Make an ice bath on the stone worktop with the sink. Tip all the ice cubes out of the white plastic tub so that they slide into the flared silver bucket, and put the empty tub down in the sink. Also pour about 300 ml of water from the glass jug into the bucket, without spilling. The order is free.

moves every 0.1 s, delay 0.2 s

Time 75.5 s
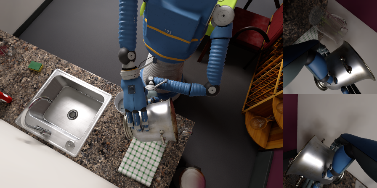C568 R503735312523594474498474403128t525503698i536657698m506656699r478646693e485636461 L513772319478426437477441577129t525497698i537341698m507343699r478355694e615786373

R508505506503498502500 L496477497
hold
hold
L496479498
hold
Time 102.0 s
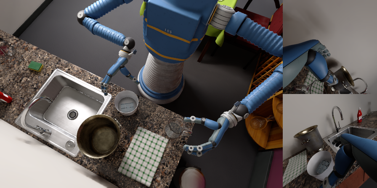C568 R464800371529563428407500463154t526459683i537690683m507690684r478691678e392768500 L561749290401515508508501600120t527498699i537352700m507352700r478352694e703714392

R515532463t500502501i500499501r500496503e522522469
R515532464t500508504i500496502m500497502r500495504e523521469 L500498502
R513527471t500504503i500496504m500495504r500495504
R510520478t501503502
R506511487i500497503m500496504
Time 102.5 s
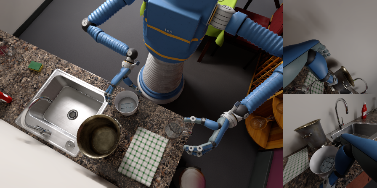C568 R470813357529564429407500462154t526467686i537684687m507686687r478684684e400776490 L561749289401515508508501600120t527498699i537352700m507352700r478352694e703714392

R503505494t500501500
Rt500501501m500501500
Rt500503501i500497502m500499500r500495504
hold
Rt500503501i500496502m500498501r500494504
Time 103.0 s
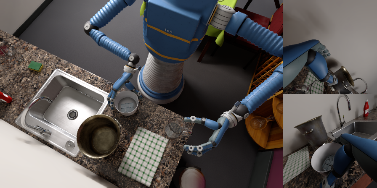C568 R472816354529563428407500463154t526468687i537681690m507683690r478682686e402778487 L561749290401515508508501600120t527498699i537352700m507352700r478352694e703714392

Rm500498501
Rt500502501
hold
Rt500501501i500498501m500499501r500499501
Rt500502501m500498501
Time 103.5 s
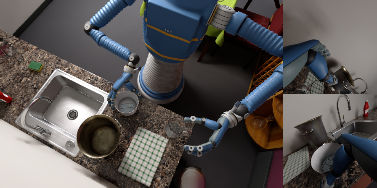C568 R472816353529563428407500463154t526472689i537677692m507681691r478676690e402778487 L561749290401515508508501600120t527498699i537352700m507352700r478352694e703714392

Rt500503501i500497502r500498501
Rt500504501i500497502m500498501
Rt500504501i500496502m500498501
Rt500503502i500496502m500498501
Ri500496502r500499501
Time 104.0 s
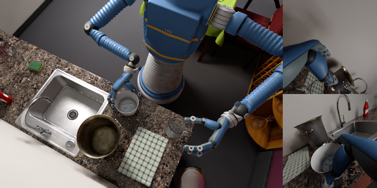C568 R471816353529563428407500463154t526476690i537676693m507678693r478674691e402778487 L561749290401515508508501600120t527498699i537352700m507352700r478352694e703714392

Rm500499501
Rt500502501i500495502m500498501r500498501
Ri500494502
Rt501503501i500493503m500498501r500498501
Rt501503501
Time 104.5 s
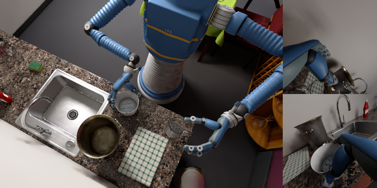C568 R472816353528563428407499463154t526478692i537675694m507676694r478672692e402778487 L561749290401515508508501600120t527498699i537352700m507352700r478352694e703714392

hold
Rt500504502i499492503m500498501r499499500
Rt500505502
Rt500506502i499494502m500497501r500499501
Rt501507502i500493503r500498501
